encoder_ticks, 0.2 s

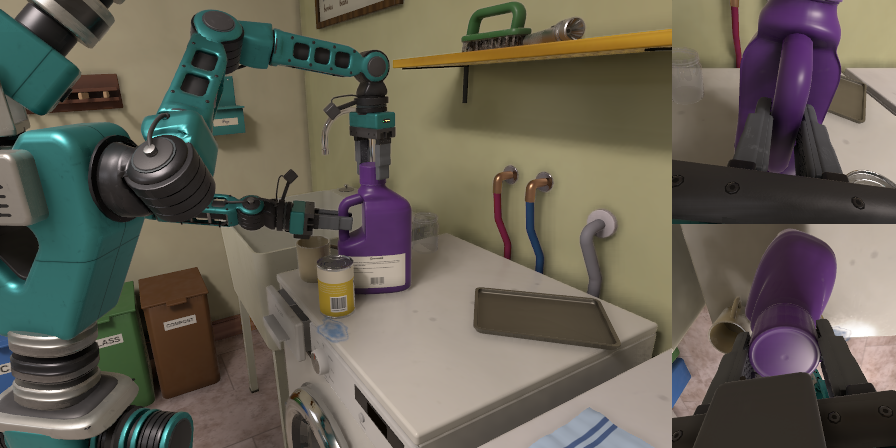R joints 129 -8 117 84 49 77 165, 444 -450 1122, 1 0 -100, -73 -68 -1, 57. L joints 68 -23 -94 52 -52 1 -57, 431 -390 1013, 22 -96 -15, -98 -22 0, 24. Torso joints 230. Camera -455 -547 1311, 93 19 -32, 18 -98 -5
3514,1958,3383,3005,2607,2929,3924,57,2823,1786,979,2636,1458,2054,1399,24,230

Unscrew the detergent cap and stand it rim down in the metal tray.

3523,1959,3394,3005,2590,2923,3838,47,2825,1786,977,2637,1460,2052,1401,0,230
